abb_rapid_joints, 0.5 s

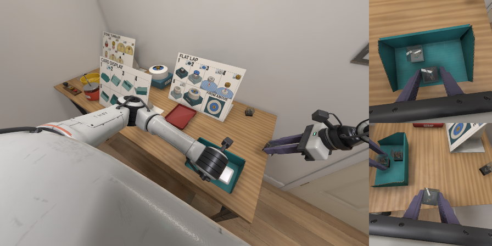R joints 67 46 -71 90 -88 67 -37, 536 -146 911, 13 48 -87, 96 -27 0, 39. L joints 62 22 -94 121 -140 93 95, 365 36 827, 34 -2 -94, -6 -100 0, 53. Torso joints 391. Base. Head 29 49. Camera 138 38 1357, 57 32 -75, 49 -87 0
T_ROB_R: MoveAbsJ [66.7,46.2,-70.7,89.9,-88.4,67.5,-37.0], vmax, fine, tool0;
T_ROB_R: g_MoveTo 39.0;
T_ROB_L: MoveAbsJ [62.1,22.1,-94.3,120.8,-139.5,93.0,95.2], vmax, fine, tool0;
T_ROB_L: g_MoveTo 53.0;
Set_torso [391.1];
Set_base [0.0,0.0,0.0];
Set_head [29.2,48.9];

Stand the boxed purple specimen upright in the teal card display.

T_ROB_R: MoveAbsJ [65.8,47.5,-71.3,96.7,-90.2,66.6,-32.8], vmax, fine, tool0;
T_ROB_R: g_MoveTo 29.4;
T_ROB_L: MoveAbsJ [64.5,22.1,-91.1,123.6,-135.5,96.5,95.3], vmax, fine, tool0;
T_ROB_L: g_MoveTo 50.0;
Set_base [-0.1,0.0,0.0];
